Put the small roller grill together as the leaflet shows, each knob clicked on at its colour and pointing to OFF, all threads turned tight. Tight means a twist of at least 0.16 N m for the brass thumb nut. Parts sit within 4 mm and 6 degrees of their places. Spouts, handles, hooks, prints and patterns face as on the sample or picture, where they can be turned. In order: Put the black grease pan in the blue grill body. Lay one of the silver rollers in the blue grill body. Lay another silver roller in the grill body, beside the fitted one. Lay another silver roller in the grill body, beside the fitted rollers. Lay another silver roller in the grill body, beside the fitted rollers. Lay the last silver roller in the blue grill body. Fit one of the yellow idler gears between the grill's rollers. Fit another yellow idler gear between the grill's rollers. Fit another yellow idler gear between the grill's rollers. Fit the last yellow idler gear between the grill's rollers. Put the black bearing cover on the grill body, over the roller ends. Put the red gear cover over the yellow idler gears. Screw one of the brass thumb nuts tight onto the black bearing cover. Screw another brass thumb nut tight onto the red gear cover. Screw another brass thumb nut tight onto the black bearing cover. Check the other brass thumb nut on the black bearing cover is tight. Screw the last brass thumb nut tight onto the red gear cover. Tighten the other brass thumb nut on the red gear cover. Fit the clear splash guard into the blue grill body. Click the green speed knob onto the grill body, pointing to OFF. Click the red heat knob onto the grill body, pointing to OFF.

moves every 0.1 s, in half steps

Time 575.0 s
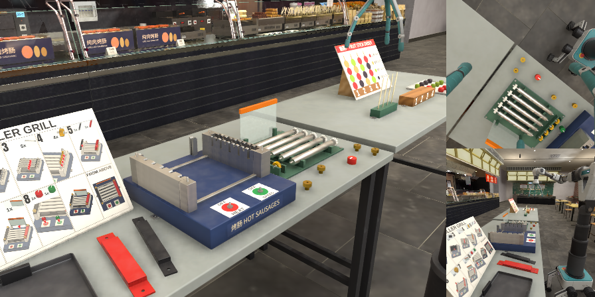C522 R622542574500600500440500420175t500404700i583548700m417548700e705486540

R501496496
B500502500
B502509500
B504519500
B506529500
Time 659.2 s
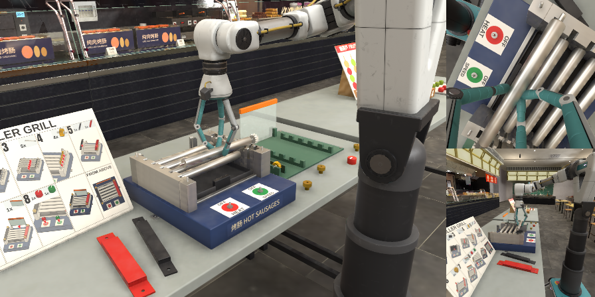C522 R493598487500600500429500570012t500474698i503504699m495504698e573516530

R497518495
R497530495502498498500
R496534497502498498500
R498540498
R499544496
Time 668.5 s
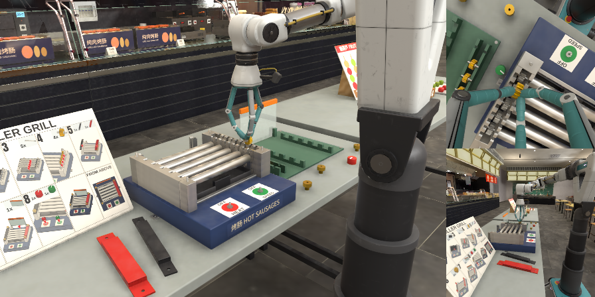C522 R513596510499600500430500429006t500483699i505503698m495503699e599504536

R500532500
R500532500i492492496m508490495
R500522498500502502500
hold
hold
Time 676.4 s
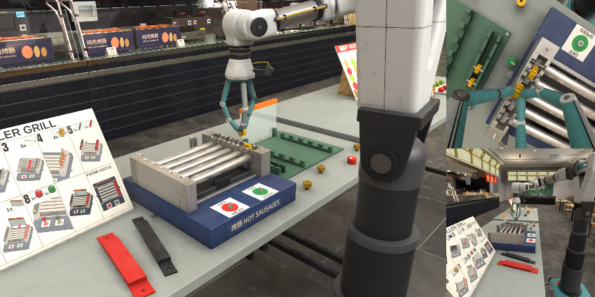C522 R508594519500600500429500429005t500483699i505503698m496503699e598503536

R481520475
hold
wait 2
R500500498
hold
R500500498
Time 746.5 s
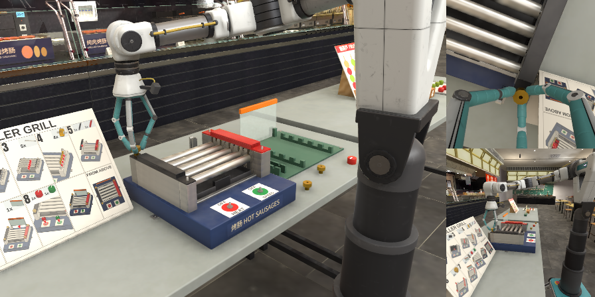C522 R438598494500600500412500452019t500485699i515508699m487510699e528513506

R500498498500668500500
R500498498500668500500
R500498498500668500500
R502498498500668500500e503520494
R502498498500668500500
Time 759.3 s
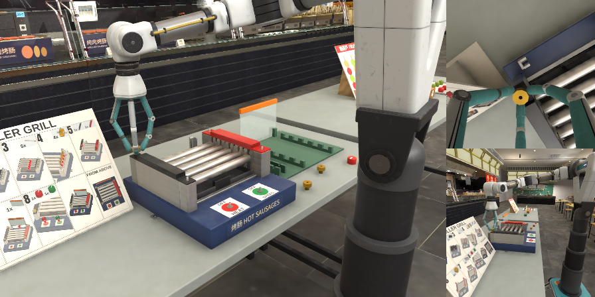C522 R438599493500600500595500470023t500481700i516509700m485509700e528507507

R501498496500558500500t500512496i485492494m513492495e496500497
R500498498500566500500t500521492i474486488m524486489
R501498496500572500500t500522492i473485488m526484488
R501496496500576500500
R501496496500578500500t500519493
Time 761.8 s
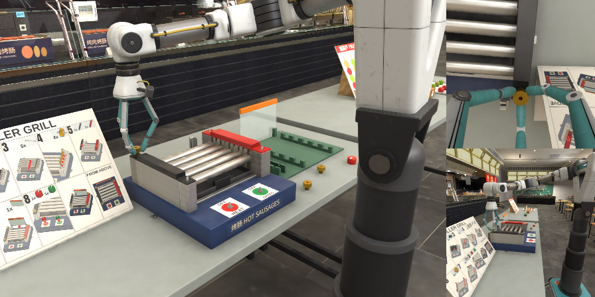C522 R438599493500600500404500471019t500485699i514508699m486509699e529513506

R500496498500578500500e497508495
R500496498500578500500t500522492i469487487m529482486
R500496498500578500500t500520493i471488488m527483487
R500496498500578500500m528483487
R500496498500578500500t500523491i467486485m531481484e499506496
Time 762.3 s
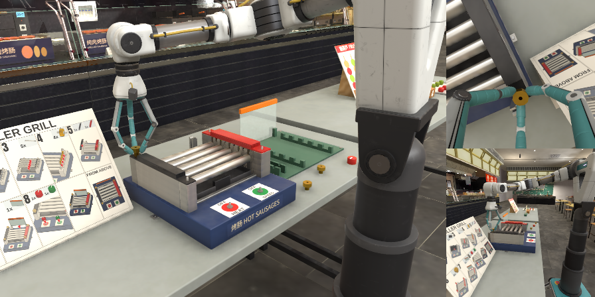C522 R438599493500600500403500523019t500485699i514508699m486509699e529515505

R500496498500578500500t500519494i472489489m526484488
R500496498500578500500
R502496498500578500500t500520493i471488488m528483487
R502498498500578500500t500519493i473489489m526484488
R502498498500578500500
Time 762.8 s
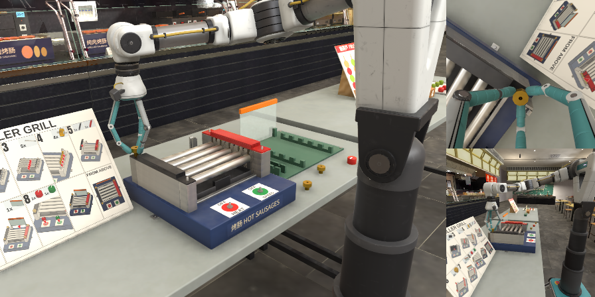C522 R438599493500600500427500569019t500485699i514508699m486509699e529517505

R502496498500578500500e500506498
R502496498500578500500i472489488
R502496498500578500500t500520492i470488487m528483486
R502496498500578500500t500523491i467486485m532481484
R502496498500578498500t500526490i464484483m535479482
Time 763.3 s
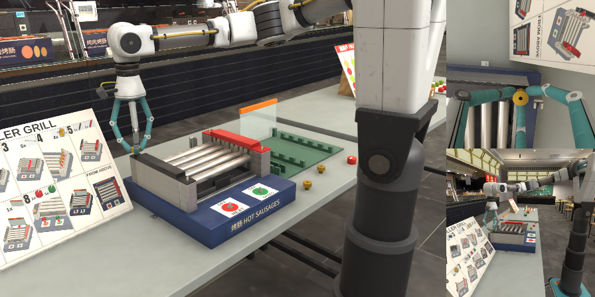C522 R438599493500600500472500596019t500485698i514508699m486509699e530519504

R502496498500578498500t500527489i462483481m537478480
R502496498500578498500
R502496498500578500500e499508496
R504496499502578500500i462484481m535478481
R504496499502578500500
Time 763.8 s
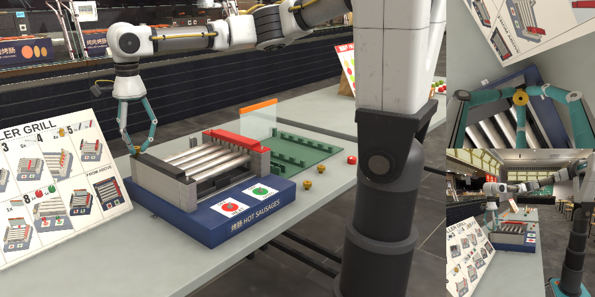C522 R438599493500600500523500597018t500485698i514508699m486509699e530521503

R504496499500578500500
R505496497500578500500m536478480
R505496497500578500500
R503496496500578500500e497510492
R503496496500574500500i460487481m535476480
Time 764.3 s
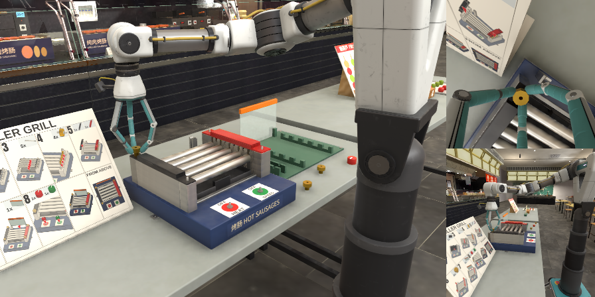C522 R438599493500600500569500573018t500485698i515506699m488511699e530525502

R503496496500554500500
R502496498500532500500i459489481m534474480
hold
Rt500526490i458490481m533473480
hold
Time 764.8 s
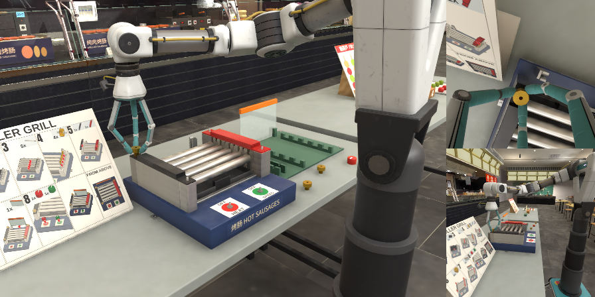C522 R438599493500600500581500559018t500485698i515506699m488511699e530525501

hold
R503496496500498500500t500520493i470488488m526480487
R503496496500494500500t500507498i491494497m509493497
R503496496500486500500t500499500i502497500m500501500
R501496496500472500500i502498500m499501500
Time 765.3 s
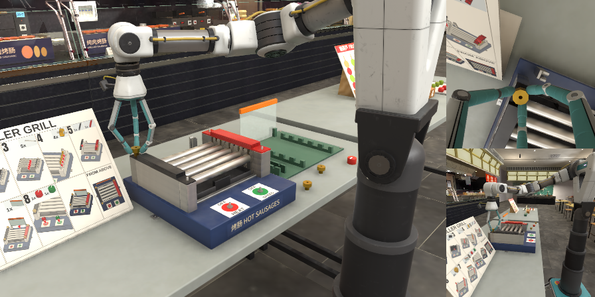C522 R438599493500600500579500562022t500483699i516508700m487511699e530525502

R500496498500434500500t500499500i502499500m498502500
R500496498500392500500t500499500i502500500m498502500e495476507
R501496496500358500500t500498500i503500500m497502500
R503496496502342500500t500498499
R501496496500336500500e495470509
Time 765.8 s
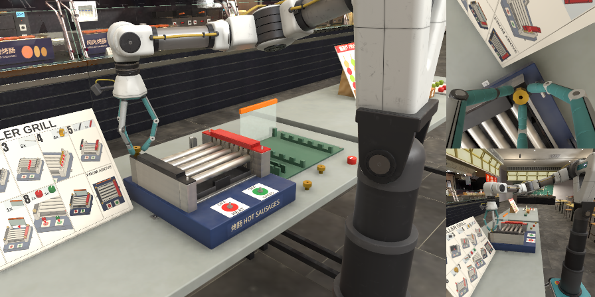C522 R438598493500600500513500599029t500480699i520508700m484513699e530522503

R500496498500342500500t500499500i501502499m498499500
R500496498500382500500t500498501
Ri500502500m498498500
Ri500502500
hold
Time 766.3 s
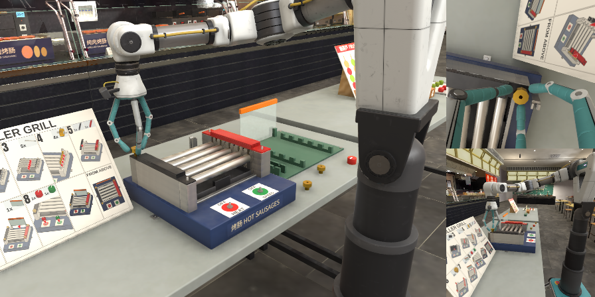C522 R438598493500600500453500588031t500478699i520511699m481511699e529518504

R501498496500496500500
Rm499500500
hold
Rt500502500i498499500m501499500
Rt500504500i493496500m506496500
R502500498t500504500i492495500m508495500
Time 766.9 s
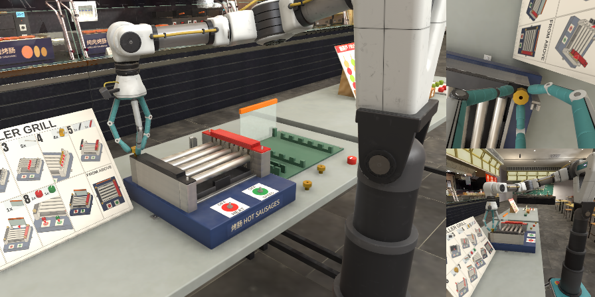C522 R438598493500600500452500588025t500481699i516509699m483509699e529518504

R502500498500502500500t500504500i496498500m504498500
R502500498500506500500t500504500i500501500m499501500
R501500496500514500500t500505498i491496497m508496497
R501500496500524500500t500517493i475486489m525485489
R500498498500540500500t500528487i460477479m539477479
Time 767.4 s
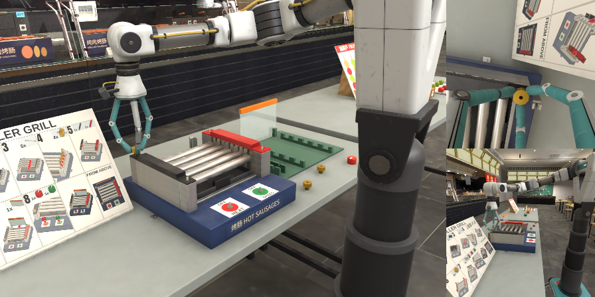C522 R438599493500600499459500591019t500484698i515508699m486508699e529519504

R500498498500556500500t500532486i457476476m543475476e499504496
R501498496500570500500i457476476m542477477
R500496498502576500500
R500496498500578500500
R498496498500578500500i456476476m541478478
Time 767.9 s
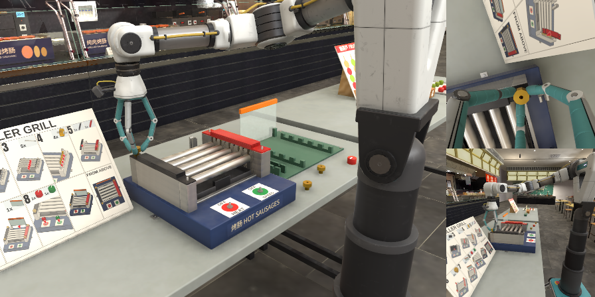C522 R438599493500600500504500600018t500485698i515507699m487507698e530521504

R500498498500578500500
R500498498500578500500e497508494
R500496498500578500500t500530487i456478476
R498496498500578500500
R498496500500578500500i454480476m538476478
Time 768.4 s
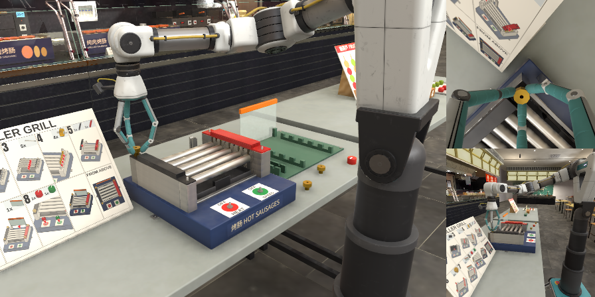C522 R438599493500600500553500585018t500485698i517505699m489509698e530523502

R498496500500574500500
R498496500502556500500i453482476m537474478
hold
Ri452483476m535473479
R500496502
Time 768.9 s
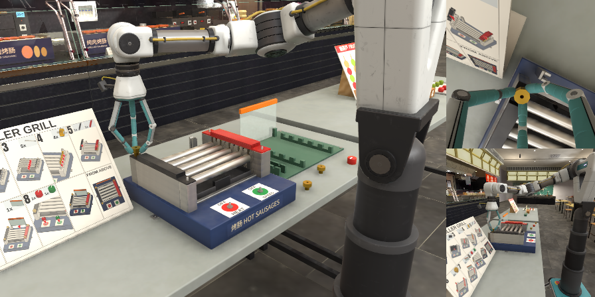C522 R438599493500600500575500566018t500485697i517505699m490510698e530525501

R500496502500502500500i451484476m535472479
hold
R500498498
Rt501530487i451485475m535471478
hold
Rt501530487i450486475m534470478
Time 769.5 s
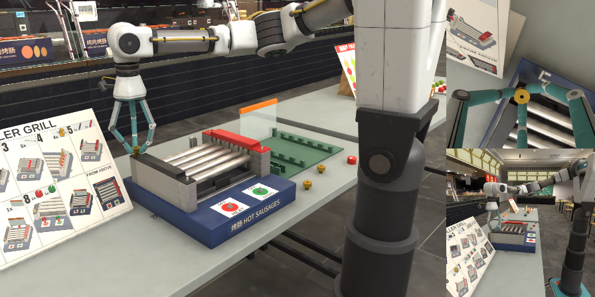C522 R438599493500600500576500565018t500486697i517506699m490509698e530525501

hold
hold
Rt501529488i450486475
hold
Rt501528489i452484476m535474480
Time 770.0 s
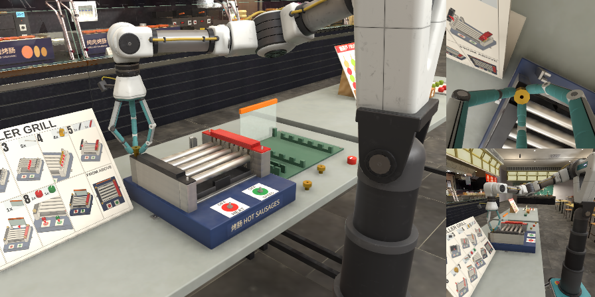C522 R438599493500600500575500566018t500485697i516507699m489509698e530525501

R500498498500500500500t501514495i476492491m517486492
R502496502500496500500t500499500i500500501m500500501
R500496502500490500500i501501500m499500500
R500498502500482500500t500499500i501501500m499500500
R500498502500454500500t500499499i501502499m499500499
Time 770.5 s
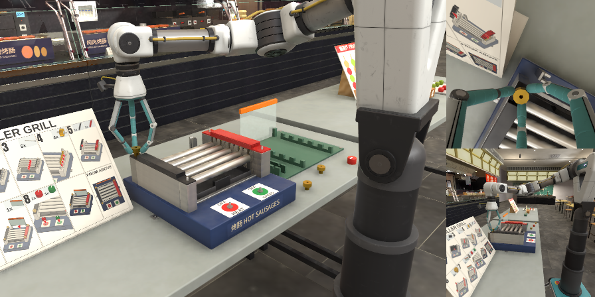C522 R438599493500600500571500570023t500482698i518507699m486510699e530525501

R500496500500412500500t500499500i502502500m499501500
R500496500500378500500t500499500m499501499e497476510
R500496498500356500500
R503496496500348500500
R503494496500344500500e496472512
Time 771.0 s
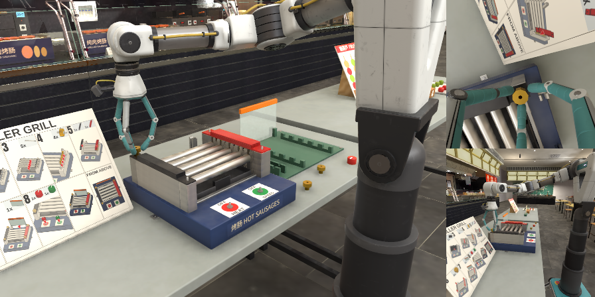C522 R438598494500600500496500600027t500481698i520509699m485511698e530521503

R503496496500372500500
R500496498500416500500m499500501
Rt500499501i500502500m497501501
Rt500498501m497500501
Rt500497501m497500500
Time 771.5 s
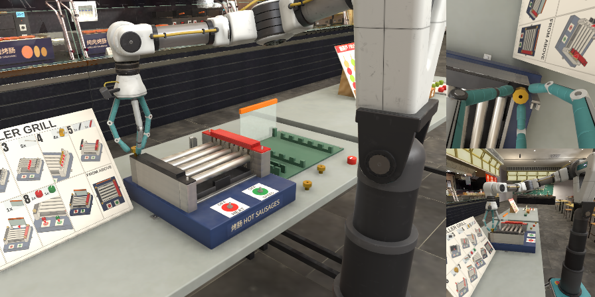C522 R438598494500600500451500587030t500479699i520510699m482511699e529518504

Ri500501500m498500500
Ri499501500m499500500
R501498496t500504500i495498500m503498500
R503500496t500509500m508495500
R503500496500502500500t500504500i496498500m503498500
R503500496500504500500t500499500i499500500m503498500
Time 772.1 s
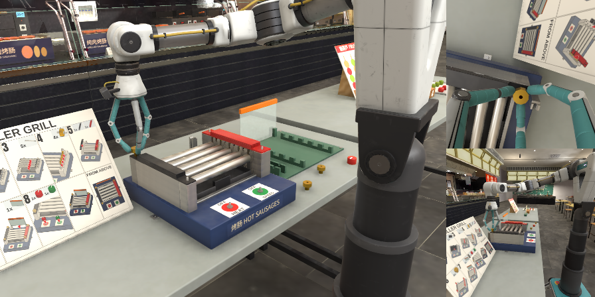C522 R438598494500600500451500587023t500483700i517510700m485509700e529519504

R500500498500510500500t500508497i488493496m510494496
R500500498500518500500t500522492i472483488m527484488
R501500496500534500500t500528489i465480482m533480483
R503498496500552500500i466481483
R503498496500566500500
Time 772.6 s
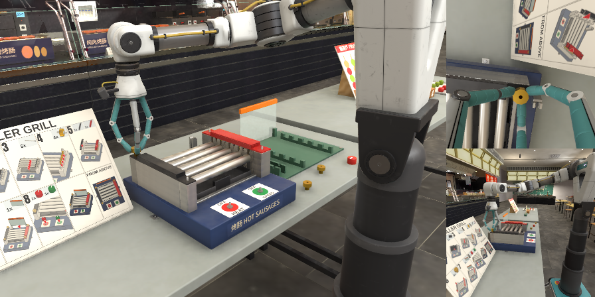C522 R438599494500600500465500594018t500484698i515508699m489509698e530520504

R501498496500574500500i465481483m530478484e499508494
R499498496500576500500t500530488i459480479m532474481
R499498496500578500500t500534485i453480475m534470478
R497498495500578500500t500537483i448481472m535466475
R496498497502578500500i446483471m531464476
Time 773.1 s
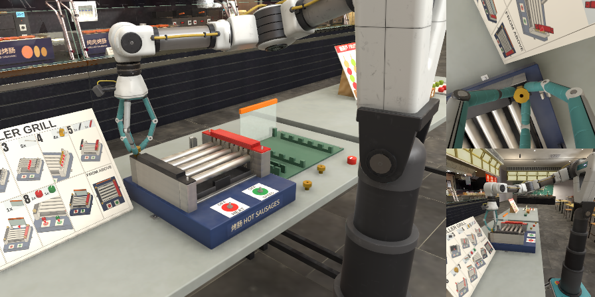C522 R439599493500600499515501599019t500485698i519502699m496513697e530522503

R494496497502570500500i446486472m529462476
R498498498500494500500i444488472m527460477
Rt501536484i444489472m526459476
Rt501535484i443489472m525457476
R498498498500486500500
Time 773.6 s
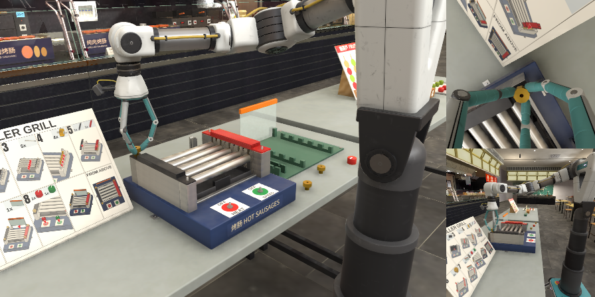C522 R439599493500600499524501597018t500485698i518503699m495512697e530523503

Rt501536483i443489471m526457475
Rt501529488i453487478m525465481
R501498496t500511496i482495494m510488495
R501496496t500499500i501500500m501500500
Rt500499500m499500500
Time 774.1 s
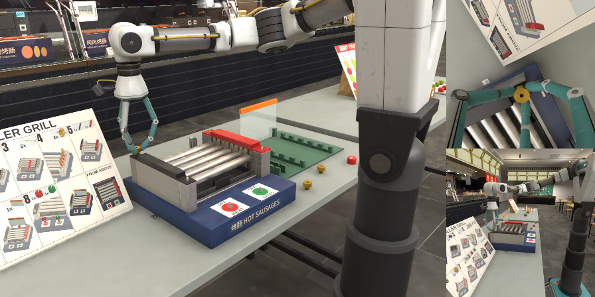C522 R439599493500600499521501598022t500483698i521504699m494514698e530523503

R499494496t500498500i500501500m498500500
Rt500498500i500501500m498500500
Rt500497500i502502500m497500500
Rm498500499
R502496498t500499500m498499499
Rt500502500
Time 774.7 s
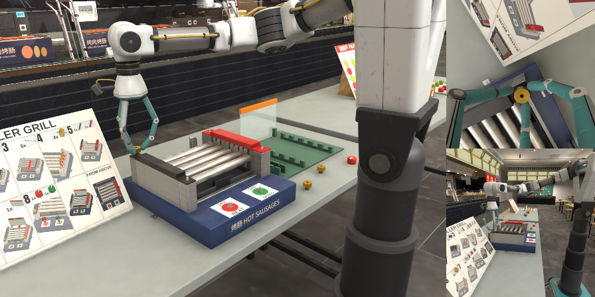C522 R438598493500600499522501598028t500480698i523506699m490515697e530523503

Rt500502500m500499500
R502494498m501500500
R503476496500498500500t500498500i499502500m495500501
R506452499500494500500e504474517
R531436506500484500500t500498501i499503500m494500501
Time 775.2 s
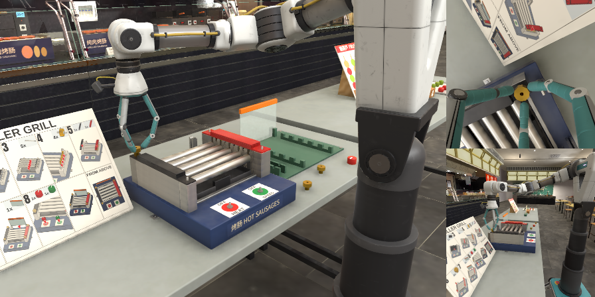C522 R439596493500600499521501598029t500480698i522508699m487514698e530522504

R562432517500474500500t500498501i499503500m495499501
R603444528500458500500t500498501i499503500m496498501
R632458538500446500500i499502500m496498501
R654474543500436498500
R663488545500430498500e644492584
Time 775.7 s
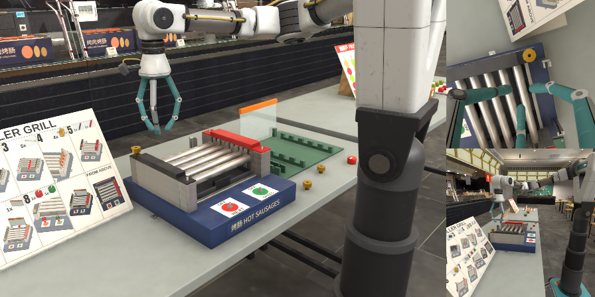C522 R457586499499600500494500600033t500478699i521511699m481512699e547519519

R665496545500424498500t500499500e651488575
R665502545500418498500e656482566
R665506545500414498500e658480554
R665512545500412498500e663474545
R663514545500410498500
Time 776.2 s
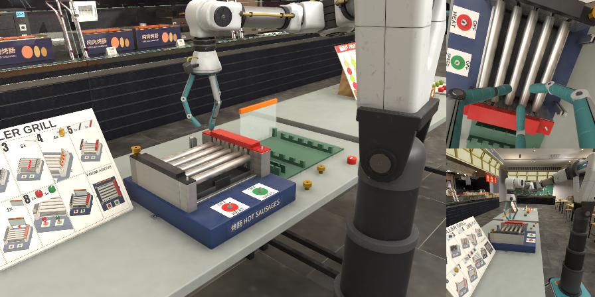C522 R489587509500600500443500582034t500477699i521511699m480512699e578516532

R663516545500408498500
R663518545500406498500
R663520545500406498500
R663524545500406498500
R663528545500406498500
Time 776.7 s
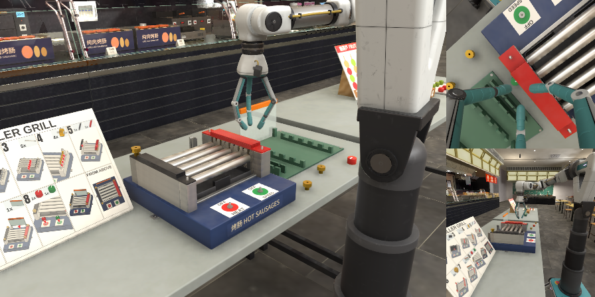C522 R521591518500600500406500533034t500477699i521511699m480512699e611509534

R661534544500408500500
R659538544500410500500
R657548544500414498500
R652556543500416498500
R646572542500420500500
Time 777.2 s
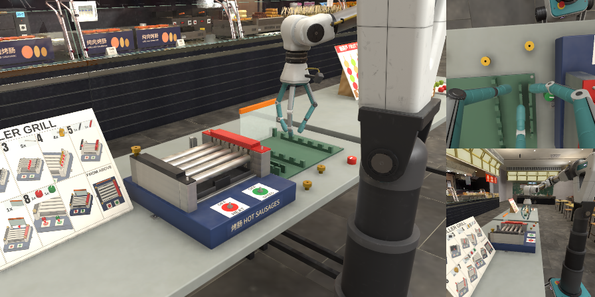C522 R552599527500600500403500475034t500477699i521511699m480512699e639498527

R636586539500426500500
R615602532500434500500
R590610524502442500500
R559602514502456500500
R533582507502470500500
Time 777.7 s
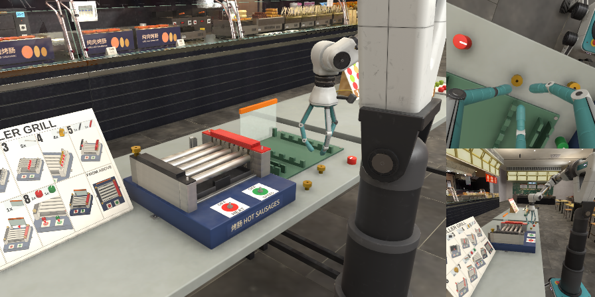C522 R573619534500600499423499436034t500477699i521511699m480512699e648493522

R514552500
hold
hold
hold
hold
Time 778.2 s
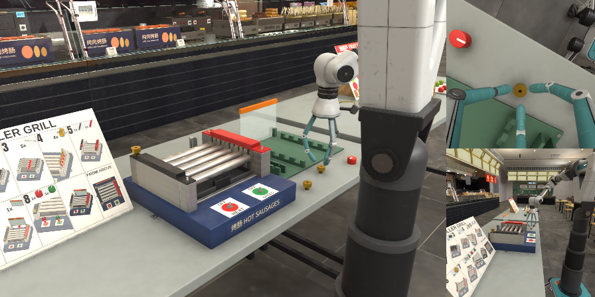C522 R575625534500600500427500431034t500477699i521511699m480512699e646496523

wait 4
R498496498
hold
hold
hold
R500514498
R500528498
R501538496
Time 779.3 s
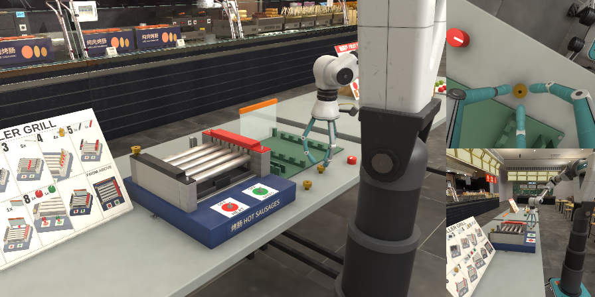C522 R574628534500600500427500431034t500477699i521511699m480512699e645497523

R500536498
R501526496
hold
hold
hold
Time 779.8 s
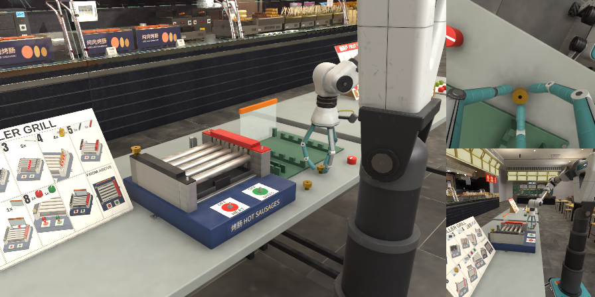C522 R575632534500600500427500431034t500477699i521511699m480512699e644500524

hold
Rt500502500i498499500m502498500
Rt500504500i496498500m504497500
Ri496498500
Rt500504500i496498500m504498500
Rt500504500i496498500m504498500
Rt500504500
Rt500502500i496498499m504498499
Rt500505498i491495497m509495497
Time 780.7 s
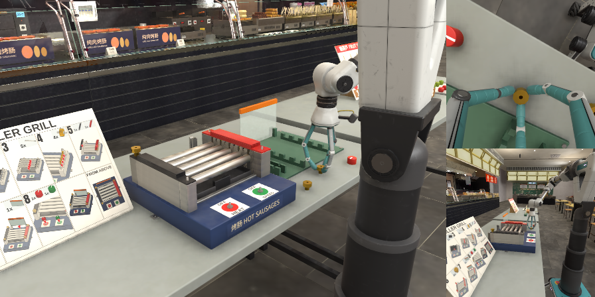C522 R575632534500600500427500431023t500482700i516509700m485509700e644500524

Rt500509496i486492494m514492494
Rt500510496m514492494
Rt500509497
Rm513492495
Ri487494496
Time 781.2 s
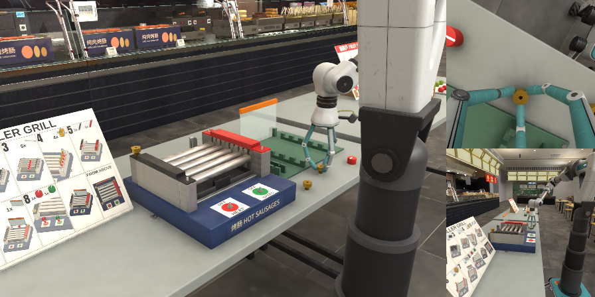C522 R575632534500600500427500431020t500483698i515507699m486508699e644500524

hold
hold
R500478498
R499454496500494500500
R487422490500468500500
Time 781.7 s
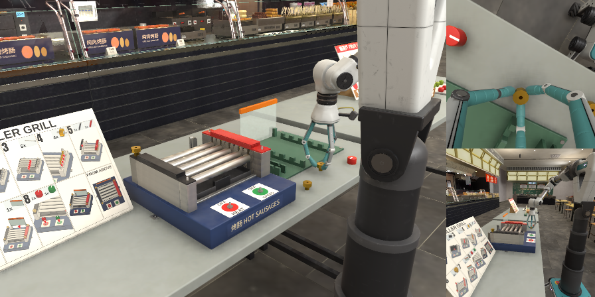C522 R574629534500600500429500430020t500483698i515508699m486508699e644498523

R473398478500434498500
R452390465500400500500
R434392455500378500500
R423404447500366500500
R415416444500358500500i486495495m513491495
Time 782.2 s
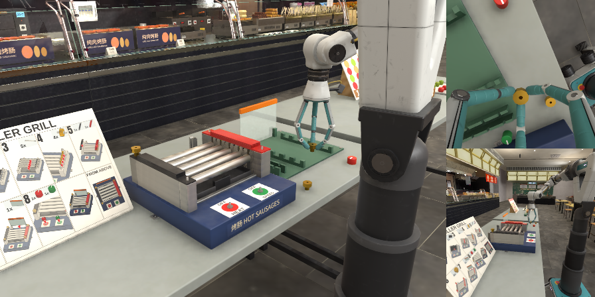C522 R564610528500600500490500400020t500483698i515508699m486508699e646494523

R413428440500356500500e457522522
R411434439500356500500e444524527
R409438439500356500500
R407442439500354500500
R404444436500354500500
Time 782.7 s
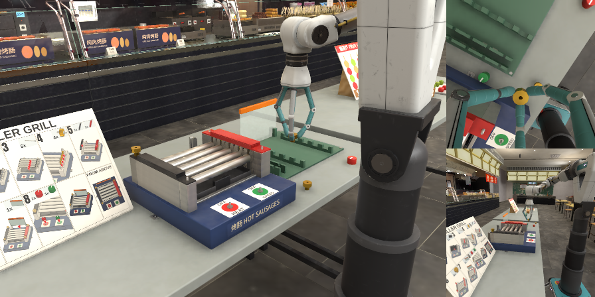C522 R546598516500600499576500436020t500483698i514509699m485508699e635500528

R398448433500356500500t500508498i488493496m514493495
R395454429500364500500
R397466429500378500500
R417488442500406500500
R443510460500434502500
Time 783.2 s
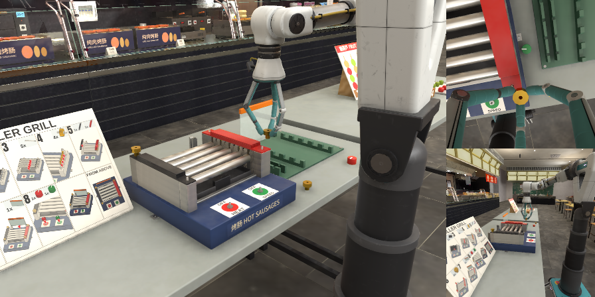C522 R527591504501600500599499512020t500483699i514508699m486508699e614507534

R471516478500462502500
R487512488
hold
hold
hold
hold
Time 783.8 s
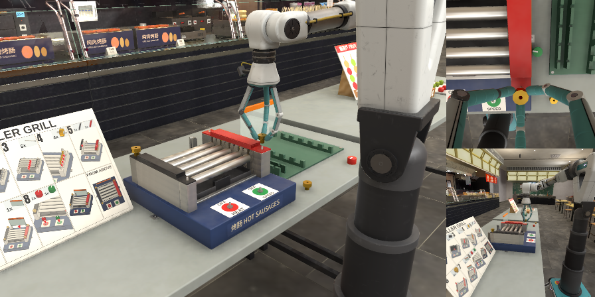C522 R524594503500600499597500524020t500483699i514508699m486508699e609510534

R500506498500482498500
R498512498501466496500e492494503
R498520498501464496500e490500501
R498520498
hold
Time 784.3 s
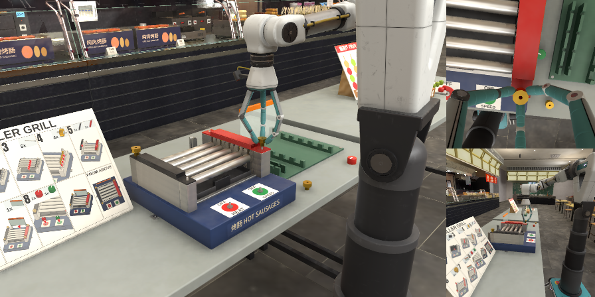C522 R524596503502600499592498539020t500483699i514508699m486508699e608510534

hold
R501502496
hold
hold
R500498498500514500500t500510497i485493494m516491493
R500498498500534500500t500511497i484492494m517490493
